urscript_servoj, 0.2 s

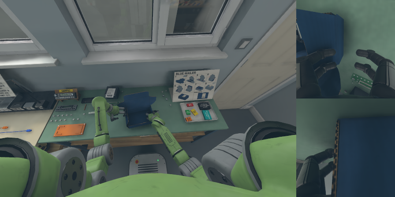R joints -24 -26 31 74 -5 -44 -54, 499 -61 20, 68 11 -72, -15 99 1, 5, tips 18 -12 129, 18 9 126, -18 10 127, -18 -12 129. L joints 13 -14 43 69 62 -122 -48, 463 200 88, 6 -34 -94, -16 93 -34, 45, tips 18 31 131, 18 -30 131, -18 -30 131, -18 31 131. Torso joints 824. Base. Camera 100 -4 859, 56 -4 -83, -6 -100 0
servoj([-0.4122, -0.4515, 0.5418, 1.2927, -0.0883, -0.7652, -0.9488]) # right
rq_move(245) # right
set_thumb([0.018, -0.012, 0.129]) # right
set_index([0.018, 0.009, 0.126]) # right
set_middle([-0.018, 0.010, 0.127]) # right
set_ring([-0.018, -0.012, 0.129]) # right
servoj([0.2301, -0.2504, 0.7582, 1.2027, 1.0877, -2.1343, -0.8431]) # left
rq_move(164) # left
set_thumb([0.018, 0.031, 0.131]) # left
set_index([0.018, -0.030, 0.131]) # left
set_middle([-0.018, -0.030, 0.131]) # left
set_ring([-0.018, 0.031, 0.131]) # left
set_torso([0.824])
set_base([0.000, 0.000, 0.0000])

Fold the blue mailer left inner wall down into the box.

servoj([-0.4167, -0.4406, 0.4841, 1.2767, -0.2224, -0.6478, -0.8754]) # right
rq_move(255) # right
set_thumb([0.018, -0.004, 0.124]) # right
set_index([0.018, -0.002, 0.121]) # right
set_middle([-0.018, 0.001, 0.122]) # right
set_ring([-0.018, 0.003, 0.120]) # right
servoj([0.1264, -0.2457, 0.7455, 1.1992, 1.0417, -2.0640, -0.7898]) # left
rq_move(165) # left
set_thumb([0.018, 0.030, 0.131]) # left
set_index([0.018, -0.031, 0.131]) # left
set_middle([-0.018, -0.031, 0.131]) # left
set_torso([0.822])
set_base([0.000, 0.000, -0.0001])
